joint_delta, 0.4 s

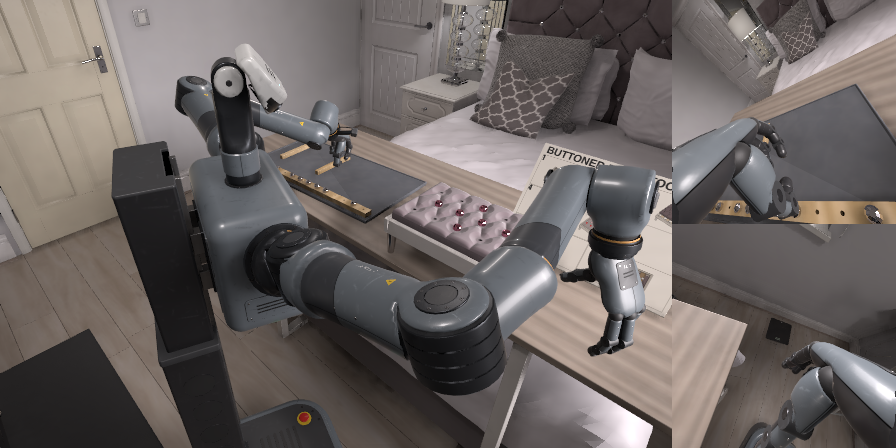R joints 102 100 -90 111 101 -96 120, 514 -393 243, 1 45 -89, 0 -89 -45, 96, tips 17 -13 122, 29 102 125, 6 107 124, -18 107 121. L joints 96 126 -113 139 51 -68 93, 440 471 136, 1 0 -100, -64 -77 -1, 15, tips 17 -24 108, 26 -68 109, 6 -44 75, -13 -40 66. Torso joints 622. Base. Camera -55 -713 767, 31 77 -56, 92 -38 -2

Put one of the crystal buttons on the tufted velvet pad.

R500500500500500500501500t500500500i501503498m500500500r500500500 L457596484458488543470499t500500500i500500500m500500499r500500500 B500500500
